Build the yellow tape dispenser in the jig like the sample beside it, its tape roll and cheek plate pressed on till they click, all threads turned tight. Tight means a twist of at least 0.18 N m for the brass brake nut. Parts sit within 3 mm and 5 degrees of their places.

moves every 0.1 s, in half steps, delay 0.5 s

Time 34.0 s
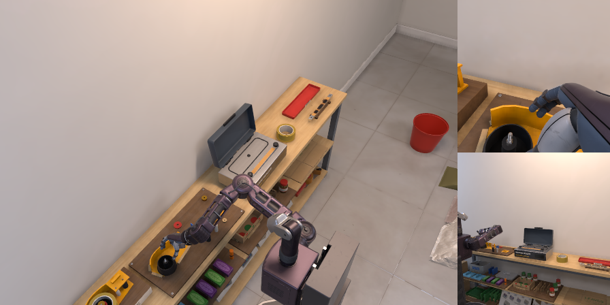C546 R427879474466587464418492557052t512507605i520571606m505571605r491534555l482533550e507831521

R524496545522440501500t500504500m500496500
R524496545522440501500t501503499i499496499m500496499
R526498546522438501500t500502500i500499500m500498500
R529500544524436499500
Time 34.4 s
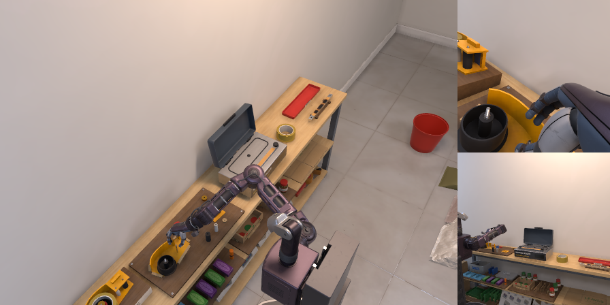C546 R432879483480592467403486521027t512519605i520559606m505559605r491534555l482533550e518827530

R529498544524436499500i500501500
R529498542524436499500
R531498544524436501500
R529502544522438501500
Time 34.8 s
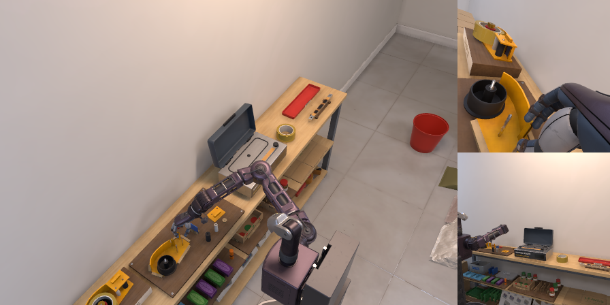C546 R438879495492597477405486472020t513523604i520555605m505556605r491534555l482533550e525831535

R525508540520444501500e487506494
R515522522514464500500e492508497
R507530509e496510499
R502526500e500514502
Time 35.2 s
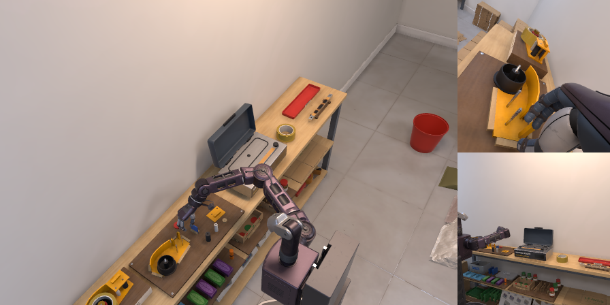C546 R444878505499600492426494433020t512523605i520556605m505556605r491534555l482533550e525839537

R502510498502500500500e500508502
R500500498
hold
hold
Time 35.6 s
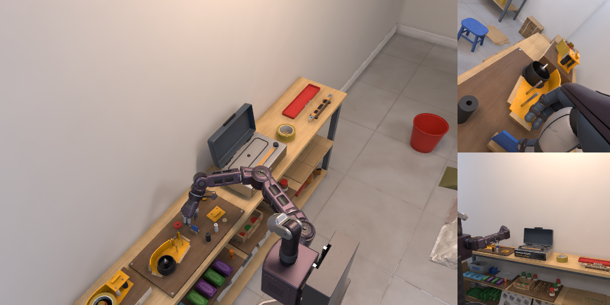C546 R447882510500600499442499418020t512523605i520556605m505556605r491534555l482533550e524841537

hold
hold
R501498496
hold
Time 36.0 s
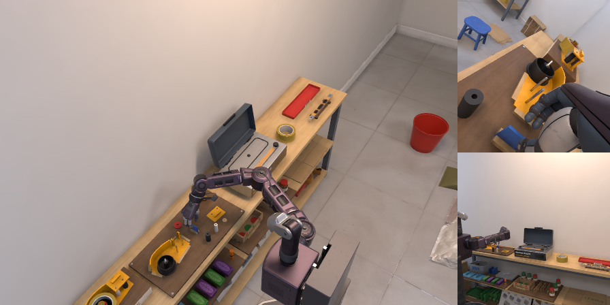C546 R447884510500600500442500418020t512523605i520556605m505556605r491534555l482533550e524843537

hold
R501504496
R502512496
R502520498
R502524498500498500500
R502522496
R501516496
R500512498
R500508498
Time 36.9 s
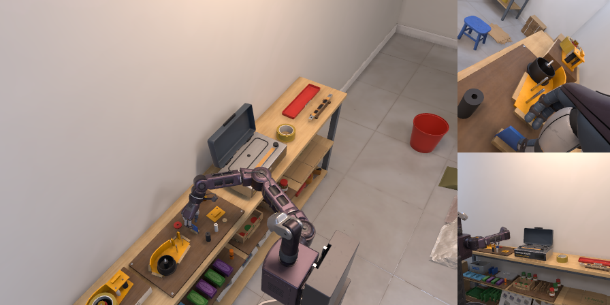C546 R447886510500600500442500418020t512523605i520556605m505556605r491534555l482533550e524844538

hold
hold
hold
Rt500506500i500496500m500495500
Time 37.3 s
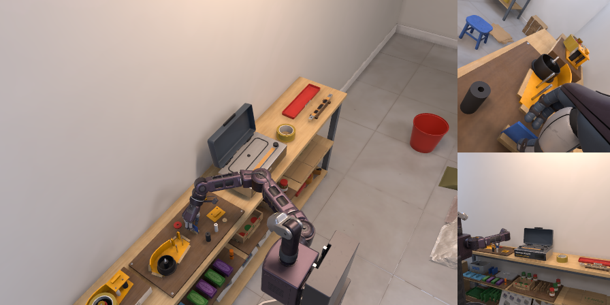C546 R447890509500600500443500418020t512523605i520556605m505556605r491534555l482533550e524846538

hold
Rt500506500i500496500m500494500
Rt500506500i500496500m500494500
Rt500505500i500496500m500494500
Rt500505499i500495500m500494499
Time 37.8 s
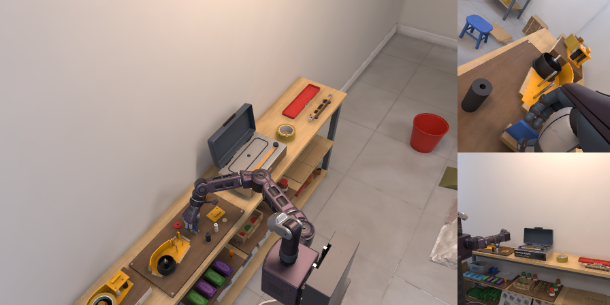C546 R447891510500600500443500418016t512525605i520554605m505553606r491534555l482533550e524846538

Rt500506499i500495500m500495499
Rt500501499i500495500m500499499
Ri500495500
Rt501511496i499496498m500495497
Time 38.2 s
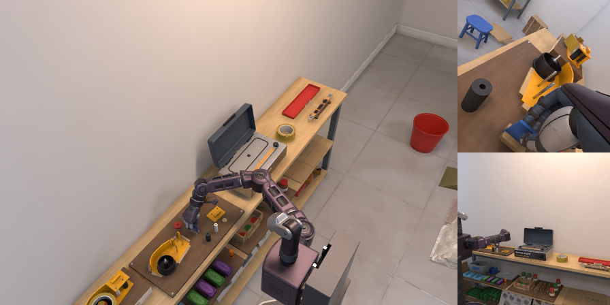C546 R447890510500600500443500418004t513532605i520549605m505546606r491534555l482533550e524846538

Rt503528487i497490494m499487493r500500498l500500498
Rt506540474i495483490m498480488
R500498498t507541471i495480488m497479486r500500497l501500498
R500494498l501500498
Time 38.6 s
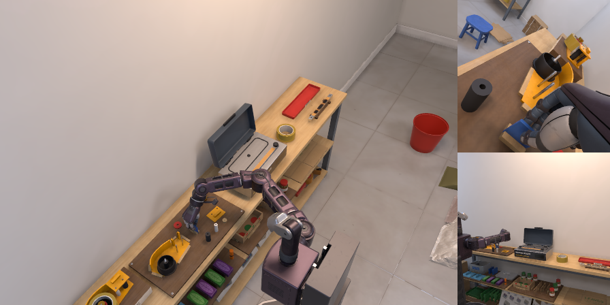C546 R447890510500600500443500418002t512531605i520545606m505546605r491534555l482533550e524846538

R500476498t507539472r500500498
R500454498m497478485r500500498l500500498e499468496
R497430494r500500498l500500498e495460493
R489414489500502498500e490458487
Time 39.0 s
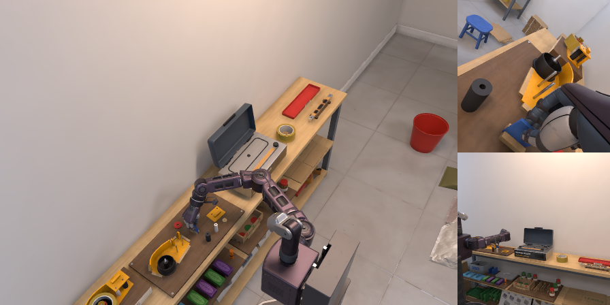C546 R447890510500600500443500418000t513535604i520545605m506545605r491533553l482533548e524846538

R484422486500516498500r500500498l500501498e492456487
R482454486502540500500
R482476486502556500500
R482488484500564500500r500501499l500501499
